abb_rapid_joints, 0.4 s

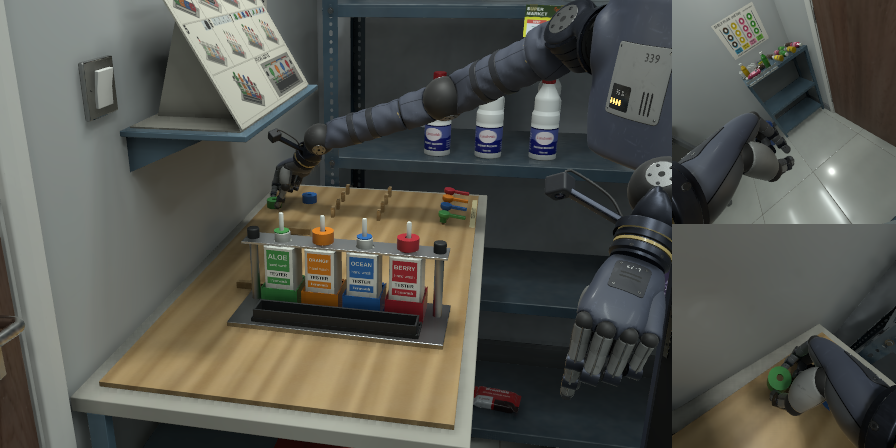R joints 39 53 -36 31 33 -38 87, 533 -759 25, 38 0 -93, 0 -100 0, 20, tips 15 21 124, 15 69 125, 7 44 72, -10 40 64, -21 39 58. L joints 78 81 -94 124 31 -71 107, 499 410 202, 24 -5 -97, -69 -71 -14, 0, tips 15 -37 124, 17 -57 126, 6 -44 74, -10 -40 66, -21 -39 60. Torso joints 781. Base. Camera 915 931 610, -29 -89 -35, -95 31 -1
T_ROB_R: MoveAbsJ [38.6,53.3,-36.0,31.0,33.1,-37.9,86.5], vmax, fine, tool0;
T_ROB_R: g_MoveTo 20.4;
T_ROB_R: Set_thumb [15.1,20.8,124.2];
T_ROB_R: Set_index [15.1,68.5,125.0];
T_ROB_R: Set_middle [6.7,43.8,72.3];
T_ROB_R: Set_ring [-10.0,40.2,64.5];
T_ROB_R: Set_little [-21.1,39.1,58.0];
T_ROB_L: MoveAbsJ [77.7,81.4,-94.3,123.6,31.3,-71.4,106.5], vmax, fine, tool0;
T_ROB_L: g_MoveTo 0.0;
T_ROB_L: Set_thumb [14.8,-37.0,124.0];
T_ROB_L: Set_index [16.5,-56.9,125.7];
T_ROB_L: Set_middle [6.4,-43.5,74.2];
T_ROB_L: Set_ring [-9.9,-39.9,65.8];
T_ROB_L: Set_little [-21.4,-38.9,59.6];
Set_torso [781.2];
Set_base [0.0,0.0,0.0];

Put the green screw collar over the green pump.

T_ROB_R: MoveAbsJ [31.2,59.0,-35.0,46.4,33.0,-43.1,92.7], vmax, fine, tool0;
T_ROB_R: g_MoveTo 4.7;
T_ROB_R: Set_thumb [16.1,35.8,121.2];
T_ROB_R: Set_index [17.1,54.5,122.0];
T_ROB_R: Set_middle [6.8,43.8,68.3];
T_ROB_R: Set_ring [-9.9,40.1,60.4];
T_ROB_R: Set_little [-19.9,40.2,54.3];
T_ROB_L: MoveAbsJ [77.7,81.5,-94.3,123.8,31.2,-71.4,106.5], vmax, fine, tool0;
T_ROB_L: g_MoveTo 0.2;
T_ROB_L: Set_thumb [14.8,-36.9,124.0];
T_ROB_L: Set_index [16.5,-56.8,125.7];
T_ROB_L: Set_middle [6.4,-43.5,74.3];
T_ROB_L: Set_little [-20.5,-39.3,59.4];
